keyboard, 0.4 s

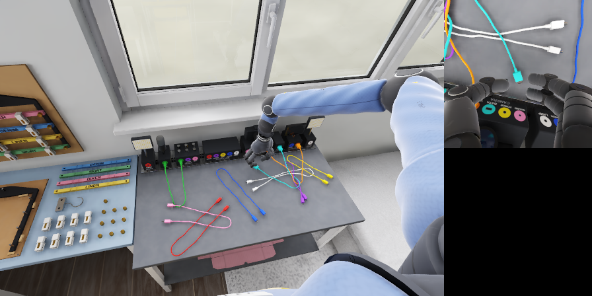R 223 899 706, 1 100 0, -92 1 -40, 31, tips 0 -27 159, 15 26 160, -15 26 160. Base. Head -16 49. Camera 960, 3 75 66, 100 -3 0

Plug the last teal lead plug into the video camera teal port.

> d5 f26 s1 i2 q15 l4
